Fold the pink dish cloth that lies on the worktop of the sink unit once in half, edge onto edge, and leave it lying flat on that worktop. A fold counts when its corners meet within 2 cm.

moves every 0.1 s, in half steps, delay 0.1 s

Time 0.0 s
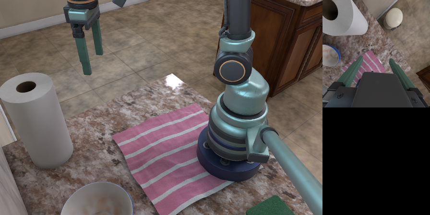C542 R458593393500600500514500599080

hold
R506506500
R516516500500502500490
R534534497500506500500
R553554497500510500474
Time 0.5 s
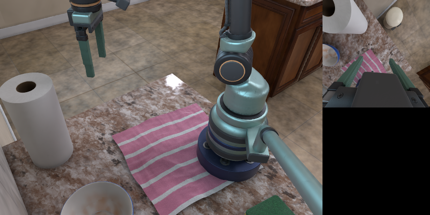C542 R461596393500600500516500599080

R565568496500512500500
R569576495500512500460
R567580497500512500461
R565582498500512500487
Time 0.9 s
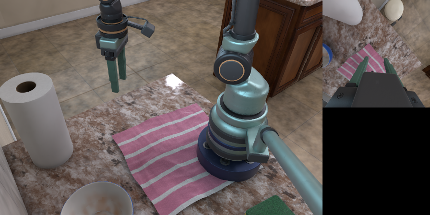C542 R476613392500600500525500597039

R563584496499512496500
R559586495499512494500
R554588494496514491500
R550590495494514485500
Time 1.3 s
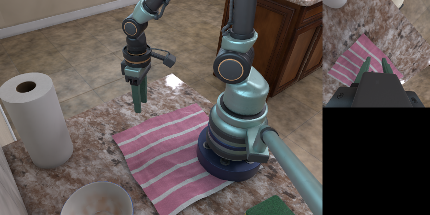C542 R489632391504600499534500594034

R540584496495510487500
R526572497498508492500
R512550499
R504532499
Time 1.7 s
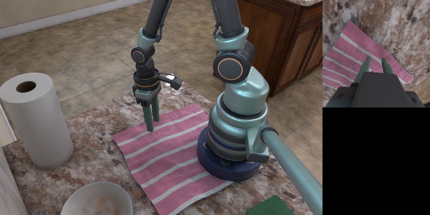C542 R495647390510599495540500592034

R492516510501500506500
R480506526505502511500
R500504500500500500500
hold
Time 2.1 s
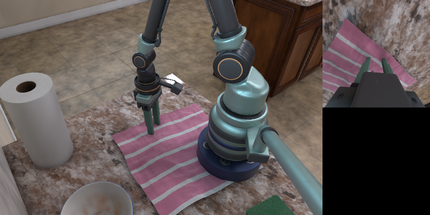C542 R495649390510599496540500592034

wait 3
R498504507500500502500
R493506512501500506500
R485506522504502509500
R479506532505502511500
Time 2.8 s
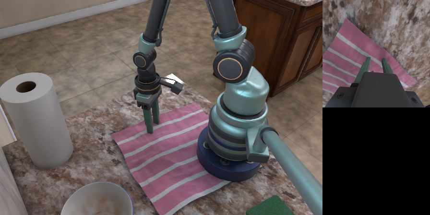C542 R494649393506600497540500592034

R473506540505504511500
R470506545504504507500
R469506547503502505500
R471506547500502502500
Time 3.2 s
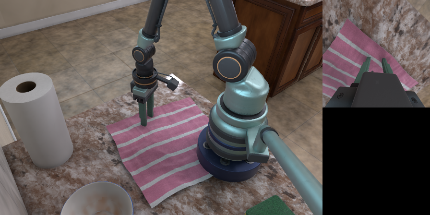C542 R488649402501600500542500591034

R473506542500504500500
R480502534
R493482522500504502500
R511460518500508502500
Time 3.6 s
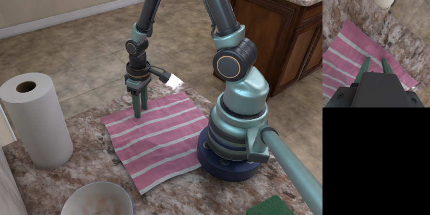C542 R484647409500600500544500590034

R535448526500512500500
R555450540500516500500
R568464549500518500500
R575478553500518500500
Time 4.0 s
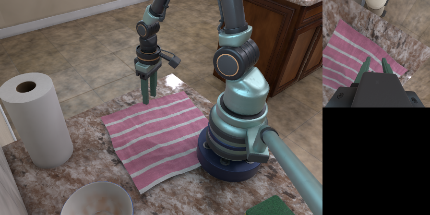C542 R495637416500600500554500584034

R578490555500518500500
R578498555500518500500
R575504551500516500500
R568508547500516500500
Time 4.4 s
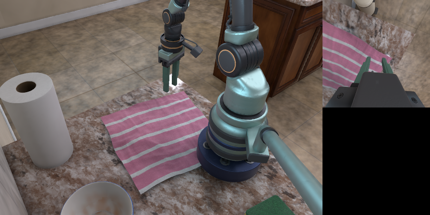C542 R511636428500600500565500576034

R548508535500512500500
R528506522500506500500
R513504509
R505502503
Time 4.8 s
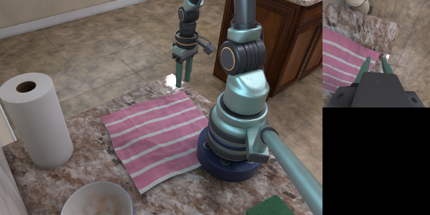C542 R519638433500600500569500572034

hold
hold
R501518504
R503538505
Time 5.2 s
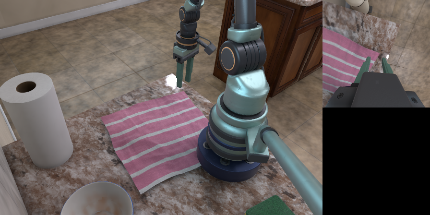C542 R519640433500600500569500572034

R505546505500498500500
R503544503
R502534501500498500500
R500524500500498500489
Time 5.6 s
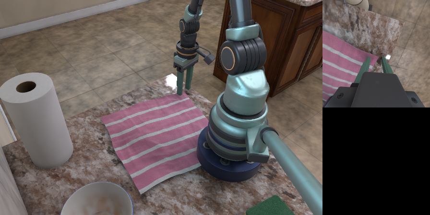C542 R520648434500600500568500573034

R495512495
R489508490500500500480
R488508486
R490508486500500500493
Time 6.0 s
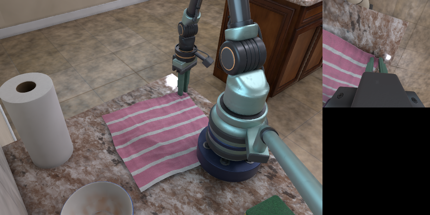C542 R518649433500600500568500574013

R493508487
R495506489500500500495
hold
hold
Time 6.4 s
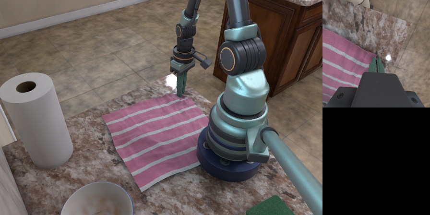C542 R517649431500600501568500574002

R499506496498500499500
hold
hold
hold
R497496495500502500500
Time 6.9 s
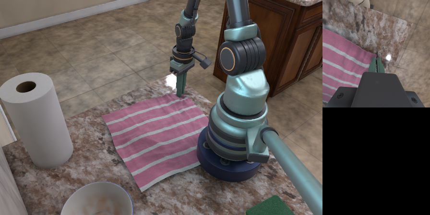C542 R517649431500600500568500574002

R492482492500504500500
R476458487500508500500
R462436481500512500500
R450428475500518500500
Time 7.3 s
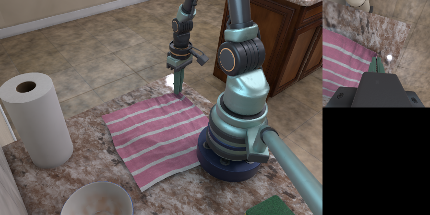C542 R511638427500600500573500568002

R441428470498522499500
R429438464498526499500
R420452460500528500500
R415470458500532500500
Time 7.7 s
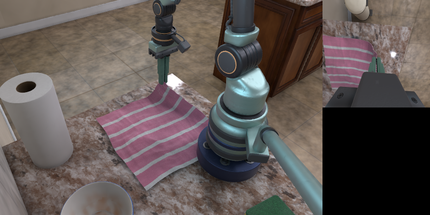C542 R495626420500600500585500553002

R413486456500534500500
R414506456500532500500
R420518460500528502500
R439520472500522502500
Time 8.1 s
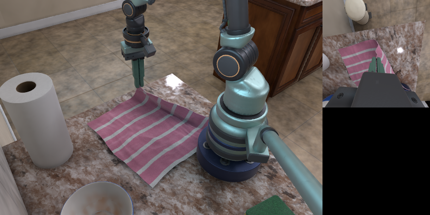C542 R479627412500600500594500535002

R463518483500514500500
R483510492
hold
hold
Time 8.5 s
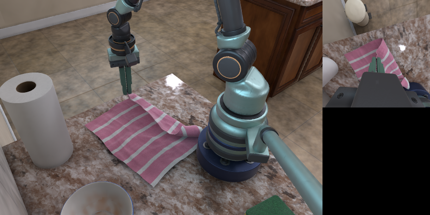C542 R474629409501600500596500529002

hold
hold
hold
hold
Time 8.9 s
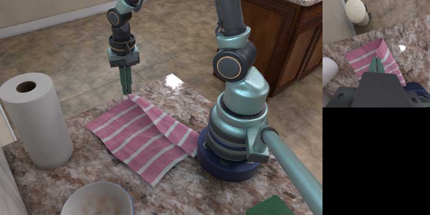C542 R474629409500600500596500529002

hold
R491506496500502500500
R479512489500504502500
R459520477
R444526467500502500500
R435532463
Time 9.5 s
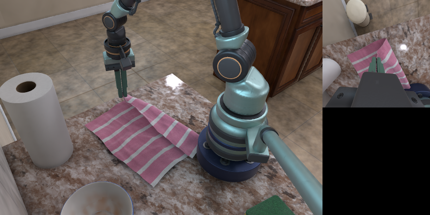C542 R468632406500600500596500527002

R434536461
R437538462
R440540466
R449538472
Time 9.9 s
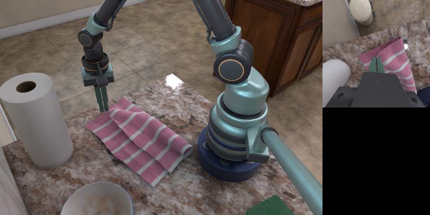C542 R454640398501600500596499527002

R462532479
R476524487
R488516493500502502512
R493508498
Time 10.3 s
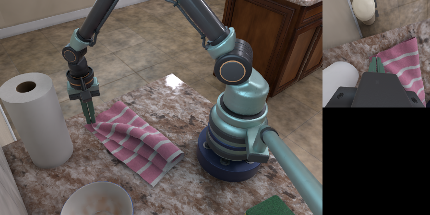C542 R446647394500600500596500527002

R498502500500500500500
hold
hold
hold
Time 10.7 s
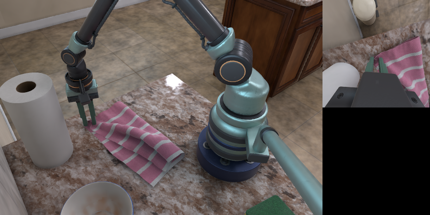C542 R446647394500600500596500527014

R487500499
R472500497
R464500495
R464496497500498500500
R482476502500492500500
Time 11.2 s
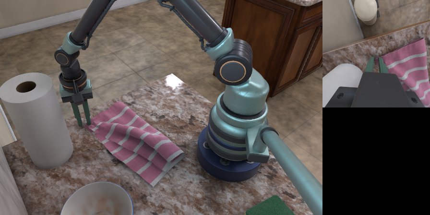C542 R440647393500600500596500527014

R506456507500484500503
R527446501500474500500
R543448491500468500509
R555458482500464500500
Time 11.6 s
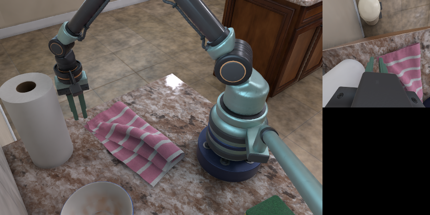C542 R442638394500600500591500541023

R560470475500462500507
R562478470500462498500
R563482465500464498504
R563488465500464498500
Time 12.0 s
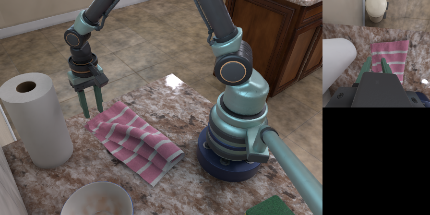C542 R455631388500600500576500565034

R561492464500464498500
R561496462500464500500
R562498461500464500500
R562502460500462498500
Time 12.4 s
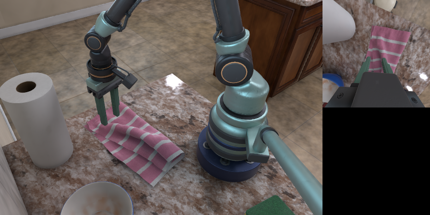C542 R469630379499600500556500583034

R562504460499462496500
R558504461499464494500
R556506461499466490500
R554508461498468484500
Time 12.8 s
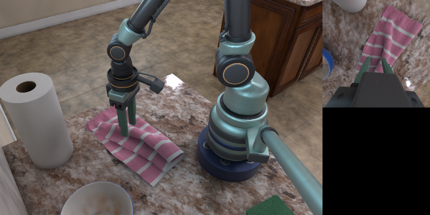C542 R482631370502600500531499595034

R551508464499470480500
R549510467500470477500
R547512467500470477500
R547514467501470479500
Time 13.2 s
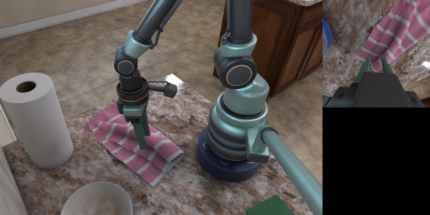C542 R493633362517599502508497600034

R545514468501472481500
R535512477502476485500
R523510486501484489500
R511506495501492496500
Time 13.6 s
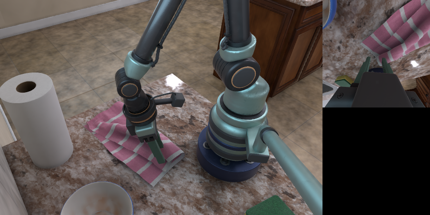C542 R501636355528596507488496599034

hold
hold
hold
hold
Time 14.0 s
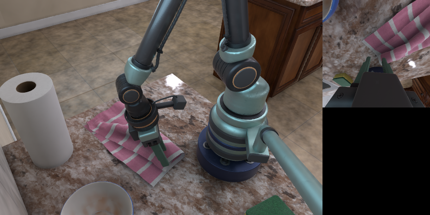C542 R502636355529595508486496599034

hold
R500514500500498500500
R500532500498496500500
R500544500499496502500
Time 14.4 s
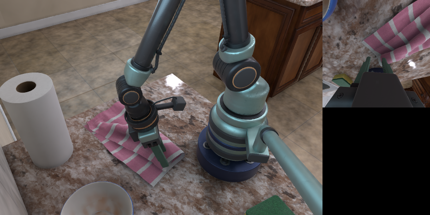C542 R502639355529595508485497599034

R500546500497496503500
R500538500499496502500
R500526502499498502489
R498512507499500502500
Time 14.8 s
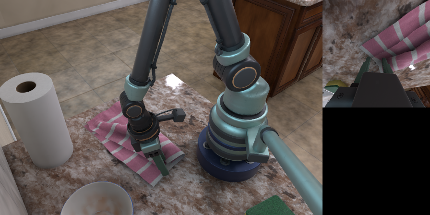C542 R502648355527596507482498598029

R497504513498500500485
R498500515498500499500
R498500515498502499493
R499500511
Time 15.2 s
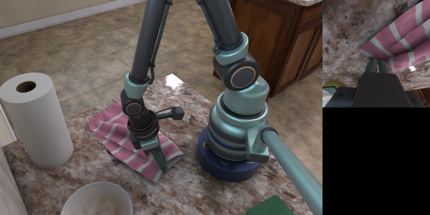C542 R502648358528596505483499599004

R500502506498500500504
hold
R500500500
hold
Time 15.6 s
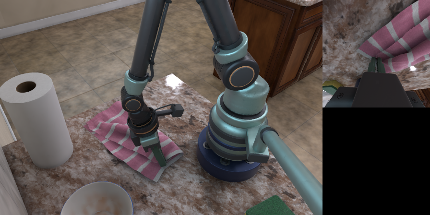C542 R501648359528596505483500599005

R500502500500500500495
hold
hold
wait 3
R496484501
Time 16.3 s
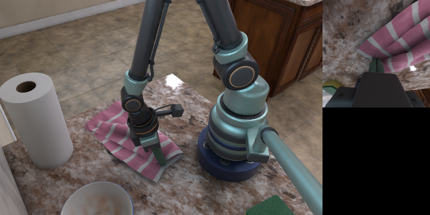C542 R501648359528596505483500599001

R490468501
R485462500499498502500
R485462500499498504500
R492476500
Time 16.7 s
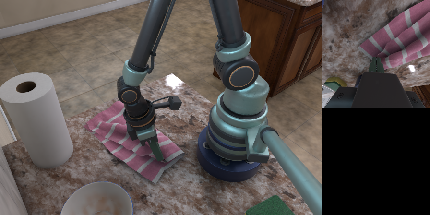C542 R499640359526597504482501598001

hold
hold
hold
hold
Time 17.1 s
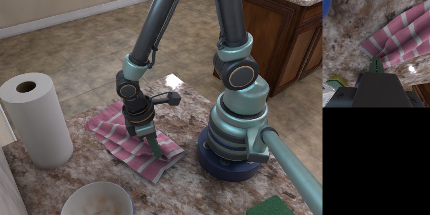C542 R499640359526597504482501598001

R494488500499500502500
R487474497500498506500
R475462490497498511500
R466462482498496517500
